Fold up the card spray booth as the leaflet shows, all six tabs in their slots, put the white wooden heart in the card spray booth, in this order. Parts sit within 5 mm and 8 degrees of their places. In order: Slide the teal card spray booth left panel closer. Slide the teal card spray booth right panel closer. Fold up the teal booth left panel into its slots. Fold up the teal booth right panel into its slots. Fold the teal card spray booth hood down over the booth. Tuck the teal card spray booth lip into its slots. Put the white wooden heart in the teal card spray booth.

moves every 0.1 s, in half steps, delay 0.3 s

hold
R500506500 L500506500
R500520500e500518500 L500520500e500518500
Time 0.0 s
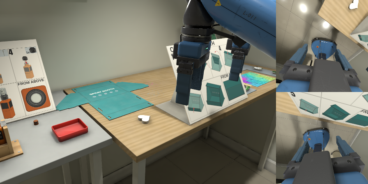C523 R584558423500600500550500586094e654524392 L531553367500600500550500586094e586519315

R500534500e500536500 L500534500e500536500
R500540500e500544500 L500540500e500544500
R500534500e498542501 L500534500e498540501
R500522500e498528501 L500522500e498528501
hold
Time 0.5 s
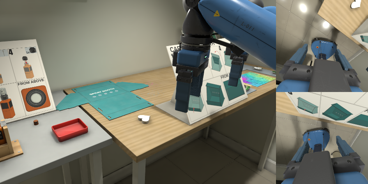C523 R585564423500600500550500586094e654528391 L531559367500600500550500586094e587523315

hold
hold
hold
hold
R486502492500500500466 L489504493500500500466
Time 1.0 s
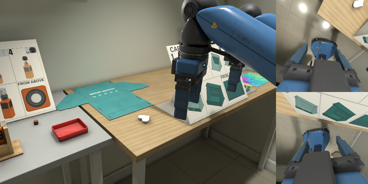C523 R584568423500600500550500586094e654534392 L531563368500600500550500586094e586529315

R468506482 L477510486501502502500
R446508469500502500500 L463516473
R428512459500504500500 L450520465502502503500
R417512452 L438524460502502503500
R414514451498502501500 L432526457502504503500
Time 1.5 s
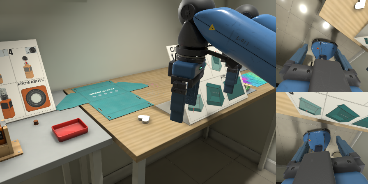C523 R580569421500600500550500586094e652534392 L528564365499600500551500586094e586529315

R412514451498504501500 L431526455503504505500
R412514451 L431526455503502505500
R413512450501502502500 L431526455501502506500
R413512450501504502500 L433526454501504506500
R412514451 L431526455
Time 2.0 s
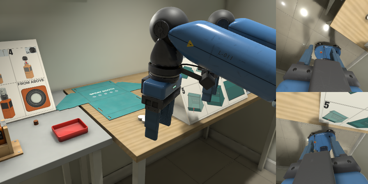C523 R557573407501600500553500585060e636530393 L510571354497600503553499585060e580528312

R413514452498502501500 L434526456502502503500
R416512455498504501500 L438524460503504505500
R426510459 L446520465
R444506469499502503500 L461514474
R463504478 L475508482499500503500
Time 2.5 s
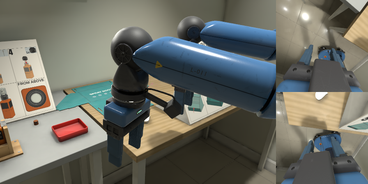C523 R533577394501600500556499583060e614520390 L492579341494600505556499583060e571525310

R483502492 L490502492
L499498498501500502500
hold
hold
hold
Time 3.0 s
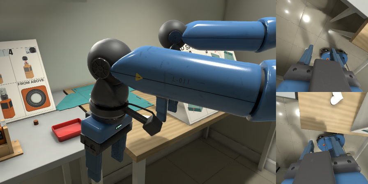C523 R522579387500600500557500582060e601510387 L484582336492600506557500582060e565522308

B502500499
B504499498
R500500500 B507498497
B510498495
B514497493
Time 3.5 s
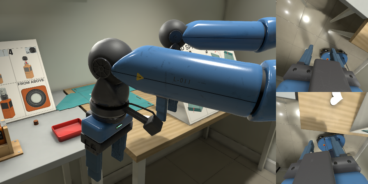C523 R522578388500600500557500582060e601510388 L483582337492599506557500582060e565522309

B516496492
B518495491
B521495489
B524495488
B525494488
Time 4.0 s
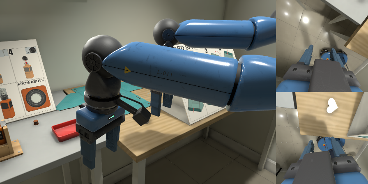C523 R518578396500600500559500581060e598510393 L478582346492599506559500581060e560522315

B527494487
B529493485
B531493484
B532492484
B533492484
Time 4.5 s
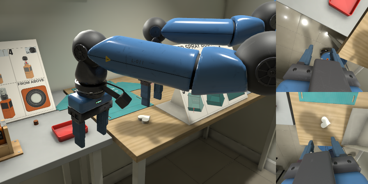C523 R511578412500600500563500578060e591510405 L469582364492599507563500578060e549522328

B534492483
B534492483
B535492483
B535492483
B534492482
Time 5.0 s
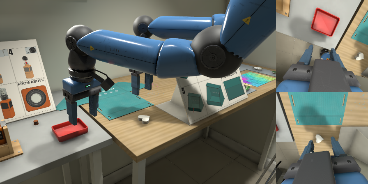C523 R503578434500600500568500574060e583510422 L458582389492599507567500574060e536522348

B533491483
B533492483
B532492484
B531493484
B530493486
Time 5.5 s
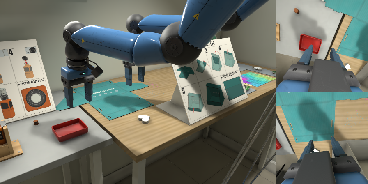C523 R496579458500600500572500569060e575510440 L449582415493599508572500569060e524522369

B528494486
B525494487
B523494488
B521495490
B519496491
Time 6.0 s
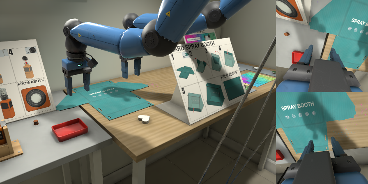C523 R492579478500600500576500565060e569510456 L442582439494599508576500565060e514522389

B516496492
B513497493
B510498495
B508499496
B505499498
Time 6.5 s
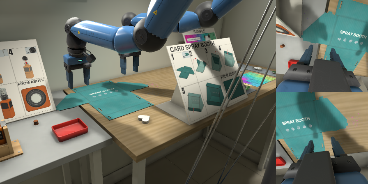C523 R490579492500600500578500562060e566510468 L438582454494599508578500562060e508522402

hold
hold
R503500500 L501500498
R509508505 L497508497
R515520513 L493518496
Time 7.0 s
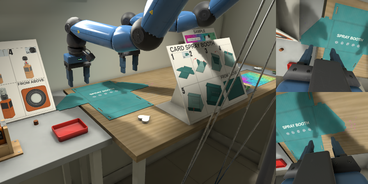C523 R489579495500600500579500561060e565510471 L437582458494599508579500561060e506522407

R524536521 L487530497
R533550529 L483542495
R541558536 L480552493
R542560537 L480554493
R536560529 L487550494
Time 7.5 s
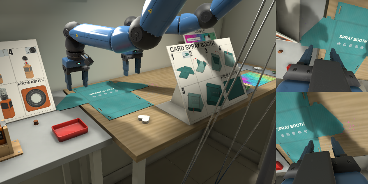C523 R493584499500600500579500561060e567512472 L435587457494599508579500561060e505521407

R524554521 L491542495
R512540511 L496530499
R505528504 L499520502
R500518500 L500512500
R500508500 L501506498
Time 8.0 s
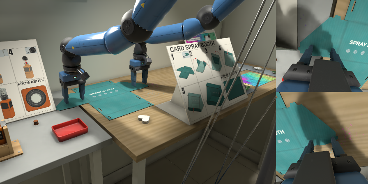C523 R502600506500600500579500561060e571514476 L431601455494599508579500561060e498517409

R505508504 L506506502
R509508511500498500500 L514506505500498500500
R517508520500494500500 L526506510500496500500
R525508530500492500500 L536508513498494499500
R529508536500492500500 L544506517498492499500
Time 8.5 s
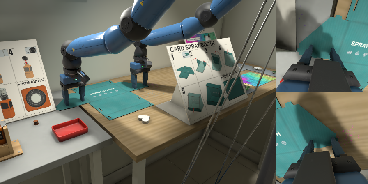C523 R502603507500600500579500561060e569512477 L431602456493599509579500562060e497515410

R532508539500492500500 L548506518498492499500
R528508538500492500500 L545506518500492500500
R524508534500494500500 L539506516500492500500
R519508524500496500500 L528508511
R512506516500496500500 L519504509498498499500
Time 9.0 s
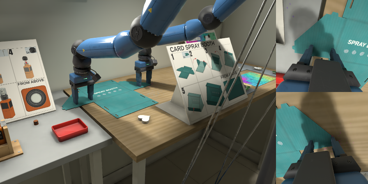C523 R509603515500600500574500567059e573514479 L441602459493599508575500566060e505520409

R506498508 L513494503498498499500
R505486504 L503480500
R505470507499502502500 L489466485498502496500
R509462511497504503500 L478462465498506490500
R517470517496506505500 L468474451498508487500
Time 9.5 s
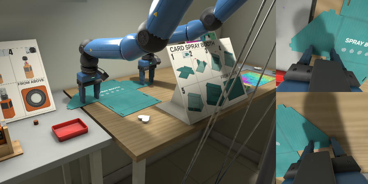C523 R512602520500600500572500569060e576515481 L447602462493599507572500569060e510523408

R521482524496508505500 L467490447496508486500
R520492523496508505500 L474500456496506489500
R514498517497506503500 L481500473498504493500
R505500510499502502500 L491500486
hold
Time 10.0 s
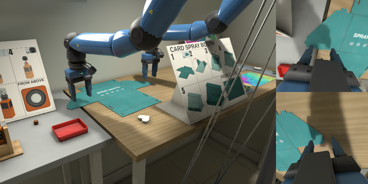C523 R516595524496600497576505565060e581519481 L440595451503600505576494565060e505521406

hold
R501498498
hold
R498500499 L500500500
R491502489500502500500 L487502497500502500500
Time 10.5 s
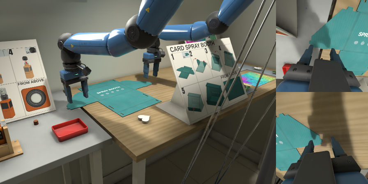C523 R517595526495600496577506564060e583519482 L438595448505600505576493564060e502520405

R484506478499504502500 L475506492498504499500
R484510476499506502500 L471510491498506499500
R486516477500504500500 L474514490
R491522486 L484522494
R495526496 L497528500
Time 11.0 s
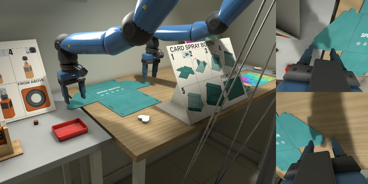C523 R515596523495600496578507562060e582519481 L434596447506600504578493562060e499518406

R498524499 L503524503
R498518496 L505516504
R495508493 L506508505
R491502492 L509504508502502501500
R489502491 L512504508
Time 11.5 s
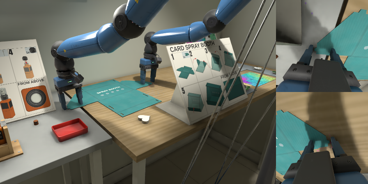C523 R513603521495600496579507561060e580517481 L432603447506600504579493562060e493513408

R491500492 L509502508
R491494492 L509496508501500498500
R492486493494500500500 L511488509504500501500
R492478493491500498500 L513480506509500502500
R489468491488500495500 L513472506513500503500
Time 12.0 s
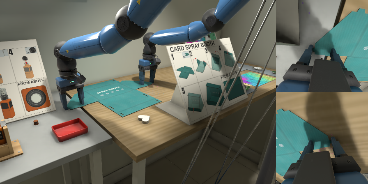C523 R512603519496600497579505562062e578517481 L433603448504600503579495561062e494514408

R488458487485500492500 L516462509516500506500
R485448484483500493500 L519452511517500507500
R477438477483494493500 L527440518517496507500
R471430469483490493500 L533434526516490506500
R462428461486488495500 L541434536511488502500
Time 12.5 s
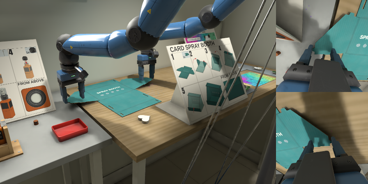C523 R512595519503599489579505561062e575513484 L434594448496599512579496561062e503521403

R457434455491490498500 L547438541508490499500
R456444456494494500500 L547446541
R456458459499498504480 L544458538500498497460
R449478455508502515500 L538478541493500496460
R446498450514504523500 L533494545487502497460
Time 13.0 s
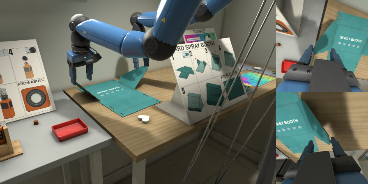C523 R503577510511597480574505567060e567507484 L442576456488597520574495567060e514527399

R453506456514504523500 L528500538489504498460
R463506470511504521500 L520500528491504498460
R477504480507504514500 L511500518494502498471
R488506489505502507500 L505500510497500500500
hold
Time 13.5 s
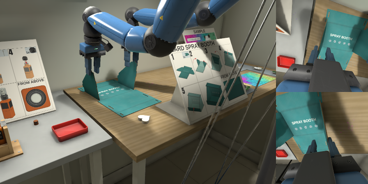C523 R490573499496599489574510567041e567510476 L451572467490599512574499567021e515526405

L502502501
R500498500499500502500
hold
R500500500500500500497
R497502503 L503502497
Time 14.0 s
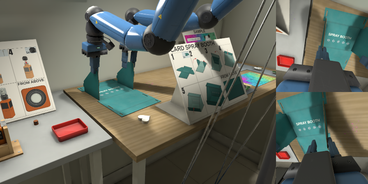C523 R488574497491599492574512566040e568512473 L452572469490599510575500566002e515525407

R492502506500500500495 L505502494503500503500
R493500508 L509502489508502507500
R496500507500500500496 L512500486513502509500
R500500506 L514500483516500512500
R500500506501500498496 L517502480520500517500
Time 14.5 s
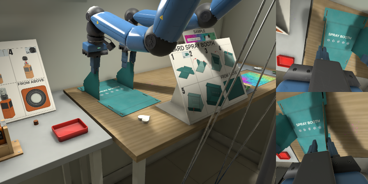C523 R487574498491599492574512566036e567512474 L453572468489599512575501566002e516526407

L520504477523500520500
R500500503500500500496 L521506473526500522500
R500498503 L520508475527500524500
R499498504501500498496 L518512476527502524500
R500498503 L520518475527500524500
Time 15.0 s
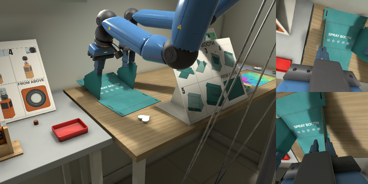C523 R487574499492599493574511566024e566510474 L457571463474592529575500567002e528532394

R501498498501498498500 L522528472526500522500
R510504482 L523552467517500514500
R519510469503498497480 L522578466505498507500
R518524473504498495500 L513600476
R505532488504498495500 L495606493491498492500
